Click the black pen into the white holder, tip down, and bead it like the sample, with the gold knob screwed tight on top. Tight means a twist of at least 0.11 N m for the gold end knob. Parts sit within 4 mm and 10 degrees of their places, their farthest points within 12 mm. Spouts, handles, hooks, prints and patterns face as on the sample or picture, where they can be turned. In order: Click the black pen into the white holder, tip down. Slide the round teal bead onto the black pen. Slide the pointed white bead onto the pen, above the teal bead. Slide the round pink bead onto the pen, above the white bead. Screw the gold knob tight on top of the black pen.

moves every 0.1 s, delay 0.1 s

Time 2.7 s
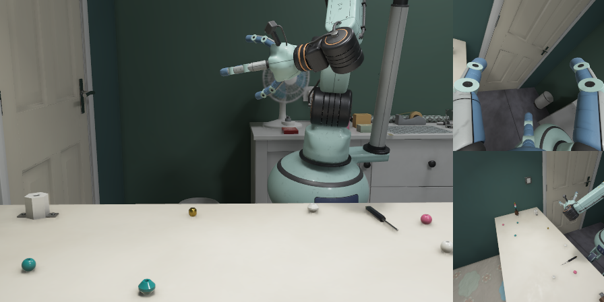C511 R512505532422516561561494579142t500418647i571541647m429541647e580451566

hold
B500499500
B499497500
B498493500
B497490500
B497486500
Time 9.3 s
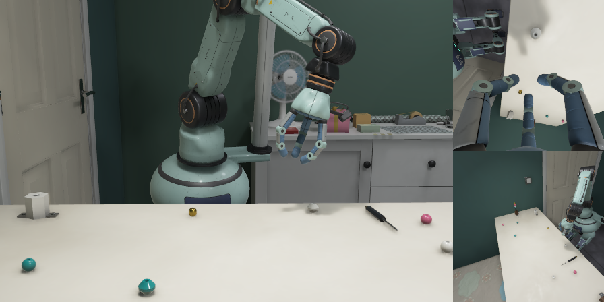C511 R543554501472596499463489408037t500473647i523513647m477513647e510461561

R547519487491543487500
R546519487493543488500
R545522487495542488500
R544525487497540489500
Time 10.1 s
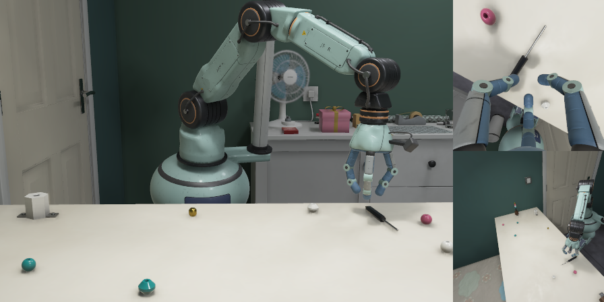C511 R579572491498600500401498485037t500473647i523513647m477513647e525478550

R505507498500501499500
hold
R500500500
hold
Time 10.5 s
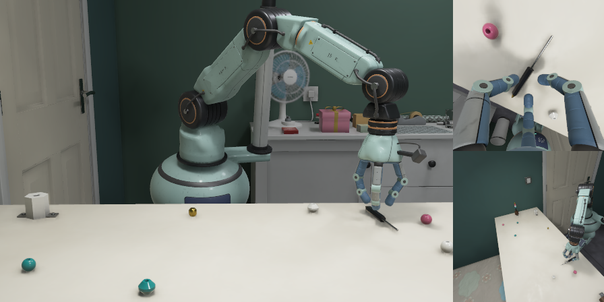C511 R582576490500600500401500488037t500473647i523513647m477513647e527481548

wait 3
R502502498
R503505496500501500500
R503511495
R503515496500501500500
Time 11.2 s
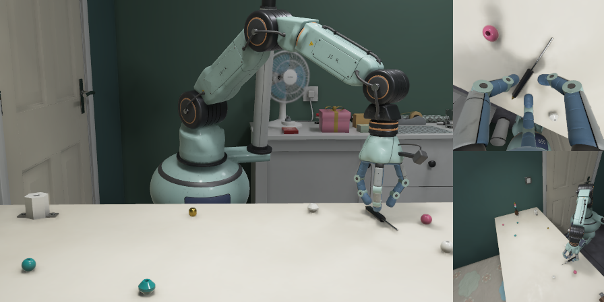C511 R583577489500600500401500489037t500473647i523513647m477513647e528482548

R502513498
R500510500
hold
hold
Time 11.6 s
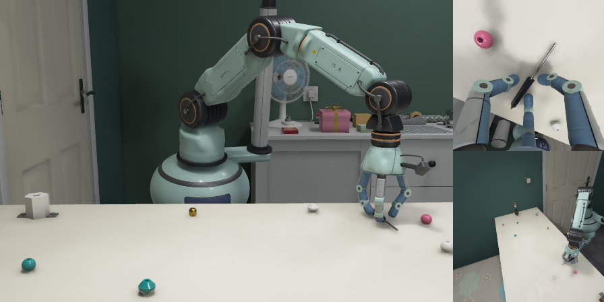C511 R584582488500600500401500490037t500473647i523513647m477513647e530486546

R500500500
Rt500512500i489494500m511493500
hold
Rt500513500i489493500m512493500
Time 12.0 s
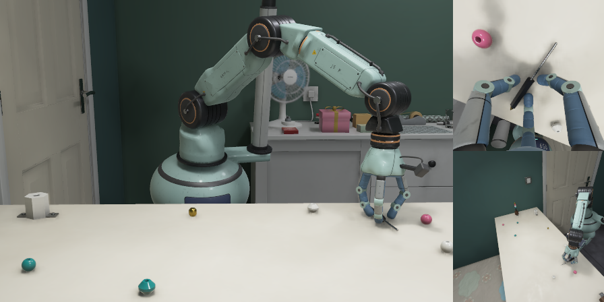C511 R584583488500600500401500490022t500482647i517510647m483510648e530486546

Rt500504499i495497498m505497498
Rt500505497i493496496m508496495
hold
Rt500509497i492495496m509494496
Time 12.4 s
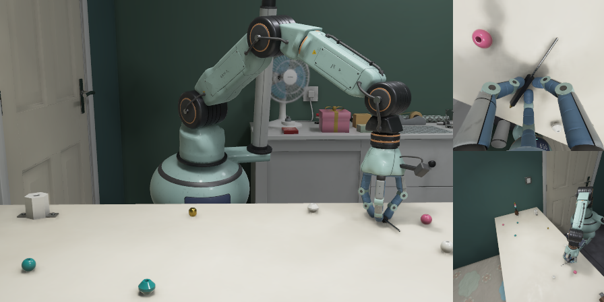C511 R584583488500600500401500490015t500484647i513508646m488508646e530486546

hold
Ri493495497m507495497
hold
hold
R500494500499500499500
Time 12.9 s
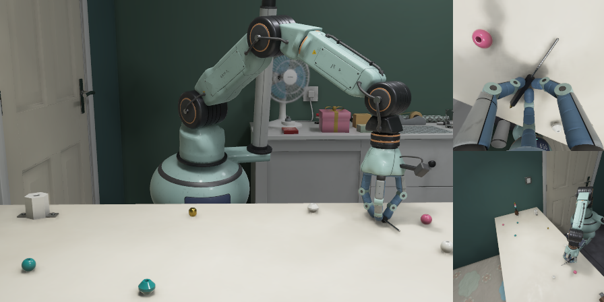C511 R584582488500600500401500490012t500485647i511508646m489508646e530486546

R498486500
R490478500498498500500
R480474501498494502500
R466477502498484506500
